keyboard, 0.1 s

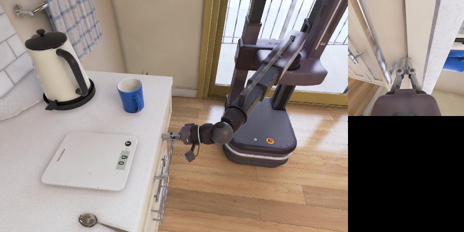R -37 577 466, -96 26 14, -26 -96 5, 0. Camera 1415, -1 71 70, 100 1 0

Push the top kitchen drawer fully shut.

> a9 w1
